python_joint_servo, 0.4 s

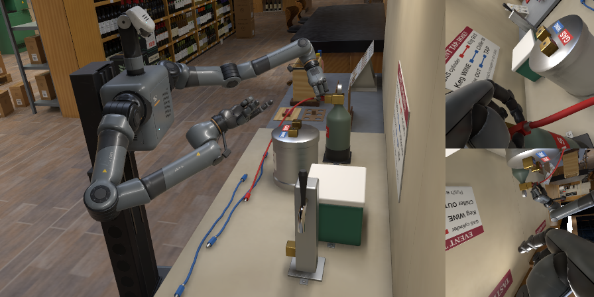R joints -4 60 -11 134 -86 -12 17, 506 -149 454, 80 -5 60, 23 94 -24, 71, tips 17 -13 122, 29 105 124, 6 44 75, -13 40 67. L joints 59 47 -11 49 86 -90 -84, 713 374 277, 30 -5 -95, -16 98 -11, 2, tips 15 -33 108, 25 -59 112, 6 -45 63, -14 -43 56. Torso joints 681. Base. Camera 611 -1353 872, -18 89 -42, 98 16 -9
right.servo_j([-0.062, 1.050, -0.186, 2.331, -1.505, -0.203, 0.300])
right.gripper.move(0.071)
right.move_thumb(0.017, -0.013, 0.122)
right.move_index(0.029, 0.105, 0.124)
right.move_middle(0.006, 0.044, 0.075)
right.move_ring(-0.013, 0.040, 0.067)
left.servo_j([1.034, 0.826, -0.195, 0.851, 1.498, -1.565, -1.469])
left.gripper.move(0.002)
left.move_thumb(0.015, -0.033, 0.108)
left.move_index(0.025, -0.059, 0.112)
left.move_middle(0.006, -0.045, 0.063)
left.move_ring(-0.014, -0.043, 0.056)
torso.move(0.681)
base.move(0.000, 0.000, 0.000)

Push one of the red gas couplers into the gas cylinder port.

right.servo_j([-0.030, 0.828, -0.590, 2.268, -1.334, -0.650, 0.696])
right.move_index(0.029, 0.105, 0.123)
right.move_ring(-0.013, 0.040, 0.068)
left.servo_j([1.018, 0.833, -0.187, 0.882, 1.504, -1.569, -1.459])
left.gripper.move(0.000)
left.move_thumb(0.024, -0.056, 0.095)
left.move_index(0.023, -0.036, 0.094)
left.move_ring(-0.013, -0.042, 0.057)
